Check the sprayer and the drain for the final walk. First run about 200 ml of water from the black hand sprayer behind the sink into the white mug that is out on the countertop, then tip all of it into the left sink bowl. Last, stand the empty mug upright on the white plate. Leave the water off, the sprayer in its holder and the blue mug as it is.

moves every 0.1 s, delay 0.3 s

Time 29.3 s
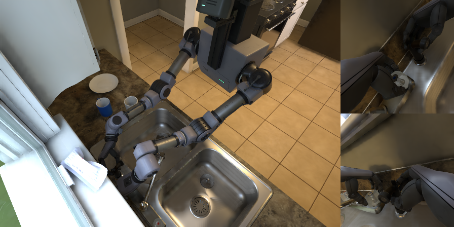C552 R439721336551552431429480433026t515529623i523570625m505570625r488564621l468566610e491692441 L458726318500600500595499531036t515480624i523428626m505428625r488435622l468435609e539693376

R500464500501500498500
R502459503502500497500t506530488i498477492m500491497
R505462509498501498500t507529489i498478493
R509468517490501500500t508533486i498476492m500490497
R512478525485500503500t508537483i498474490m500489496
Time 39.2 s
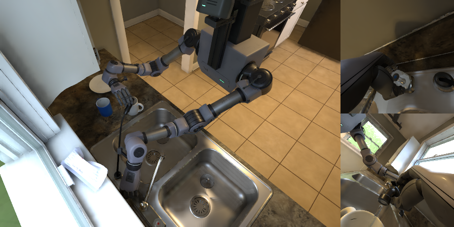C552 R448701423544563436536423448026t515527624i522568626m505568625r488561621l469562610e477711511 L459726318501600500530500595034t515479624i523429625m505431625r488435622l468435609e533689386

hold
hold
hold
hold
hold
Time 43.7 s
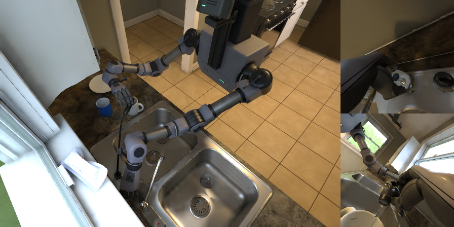C552 R448701423544563436536423448026t514527624i522568626m505568625r488561621l469562610e477711511 L459726318501600500530500595034t516479624i523429625m505432625r488435622l468435609e533689386

hold
hold
hold
hold
hold
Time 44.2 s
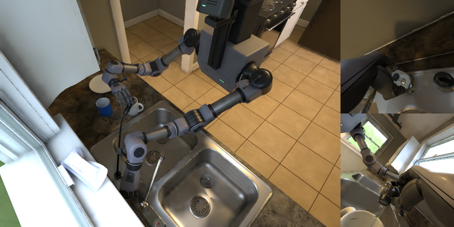C552 R448701423544563436536423448026t514527624i522568626m505568625r488561621l469562610e477711511 L459726318501600500530500595034t516479624i523429625m505432625r488435622l468435609e533689386

hold
L495499501500501501500
L495500501500515501500
L494500501500531501500
L494500502500538501500t510456481m499510496
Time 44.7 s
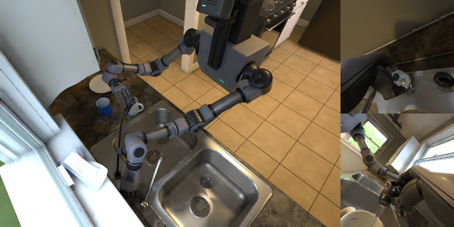C552 R448701423544563436536423448026t514527624i522568626m505568625r488561621l469562610e477711511 L459726318501600500530500595034t516479624i523429625m505432625r488435622l468435609e533689386

L493500504500541502500t504456482m499507497
L492500505501541502500t497457483m499505498
L492500507501541501500t494458483i498528490m499504498
L493500507501542501500t493458483
L494500508501541502500
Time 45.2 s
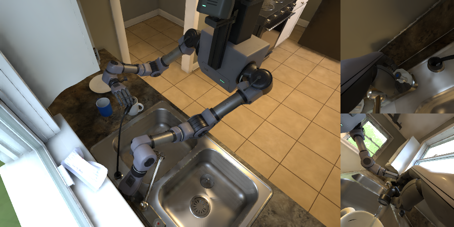C552 R448701422544563436536422448026t514527624i522568626m505568625r488561621l469562610e477711511 L459726316501600499574499567031t531479624i523428625m505436624r488435622l468435609e538695382

L495499508501526502500t494458483m500506498
L496500508502511501500t493458483
hold
Lt489459483
L499501502500500500500
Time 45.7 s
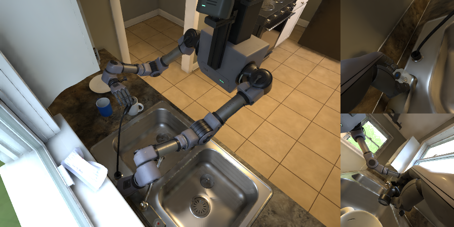C552 R448701422544563436536422448026t514527624i522568626m505568625r488561621l469562610e477711511 L458726316500600498600500509032t529478624i523427626m505435624r488435622l468435609e540690371

Lt487458483
hold
Lt487458483
L499500500500500500500
Rt509540482m499487495 Lt488458482
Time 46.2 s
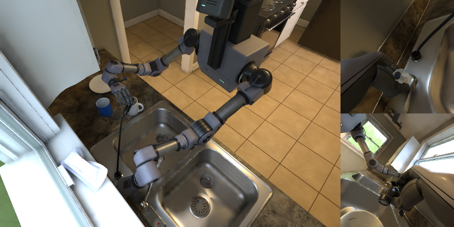C552 R448701423544563436536423448026t514527624i522568626m505568625r488561621l469562610e477711511 L458726316501600498599500511032t527478624i523427626m505435624r488435622l468435609e540690371

hold
Lt489457482i498529490
Lt491458483i498527491m500506498
R499494500501501500500 L499500504501502500500t506486497i499513497m500501500
R500486498501501499500 L499500510502497500500t516520507i500497501m500496502
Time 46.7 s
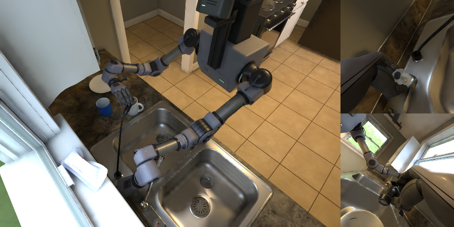C552 R448701423544563436536423448026t515527624i522568626m505568625r488561621l469562610e477711511 L458726316501600499599500514034t522479624i523427626m505434624r488435622l468435609e540690372

R500485491502503495500 L498500513502495500500t516524508m500494502r500499500l500499500
R500489480503506491500 L498502513502497500500t514519505i500496500
R500493471504508488500 Lt511507501i500497500m500497500r500498500l500498500
R498495464504509486500 Lt507501499i500498499m500499499r500498500l499498500
R498497462505510485500t506541481 Lt507503499i500495500m500495500r499494500l499494500
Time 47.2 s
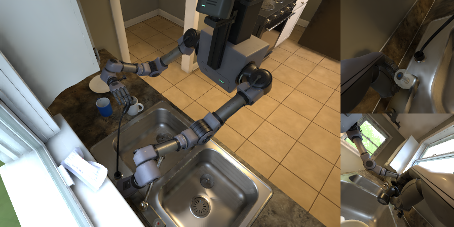C552 R448696420544563436533422446026t516527624i522568626m505568625r488561621l469562610e476710509 L458725315500600499599500517028t507474623i523428626m505435624r488435622l468435609e540691372

R499498463505510485500 Lt503505499i501493500m500490500r499489500l498489500
R499498462504510485500 L501495501t499507500i501491500m500486500r499488500l497487500
R499498461504510485500 L501486499t495507500i501490500m500487500r499487500l498490500
R499497461505510485500 L500479499t495507501i501489500m500490501r499488500l498491501
R499498462505510486500 L500476499500499500500t496508501i501489500m500491501r499488500l498489499
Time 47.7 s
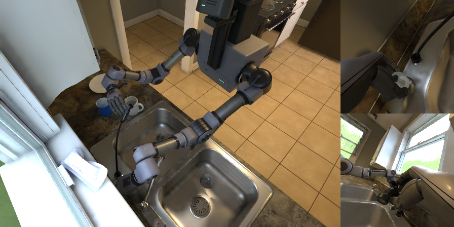C552 R447693402549556434503423437026t516527624i522568626m505567625r488561621l469562610e481715493 L457726318500600500598500518047t521486624i523421626m505427625r487428622l467428609e539692373

R499498462505510486500 L503475498500496500500t498508500i501491500m500492500r499490500l498490498
R499498462505510486500 L508477496500492500500i500495500
R499499462505510486500t505541481 L511483493500490500500i500499500m500497500
R500499462505510485500 L512488493500488500500i500502500
R499499463504510485500 L510492494500489500500i500503500
